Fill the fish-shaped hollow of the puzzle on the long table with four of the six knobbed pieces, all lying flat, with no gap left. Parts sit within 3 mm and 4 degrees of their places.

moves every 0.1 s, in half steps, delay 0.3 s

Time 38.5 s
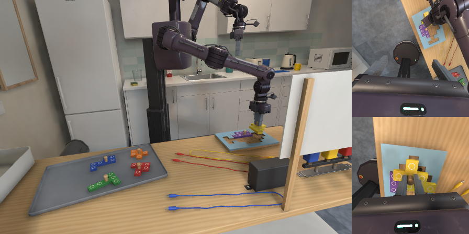C520 R612613504500600500539500408015e546516486 L589518541500600500468500405110e552424613

hold
hold
R495508495
R494518489
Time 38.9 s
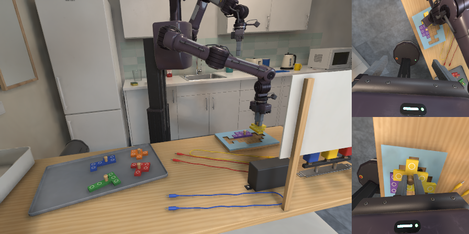C520 R612613504500600500539500408015e546516486 L589518541500600500468500405110e552424613

R495524493
R496524499
R496526503
R496524503
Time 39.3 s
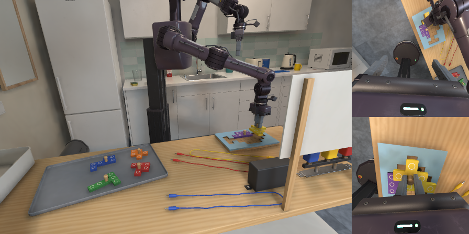C520 R612617502500600500539500408015e546518487 L589518541500600500468500405110e552424613

R497520505
R496516503
R498514502
R498514502
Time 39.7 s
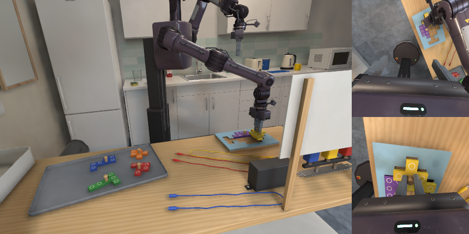C520 R611623503500600500539500408015e546520489 L589518541500600500468500405110e552424613

R499512504
R498508502
R498502502
hold
